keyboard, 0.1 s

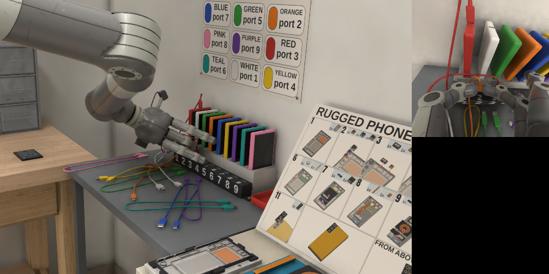R -35 407 1275, 76 52 40, 53 -14 -83, 7, tips 0 -17 159, 30 101 174, 0 14 160, -30 95 176. Base. Camera 473, 1 29 96, 100 -4 0

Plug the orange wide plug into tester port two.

> x7
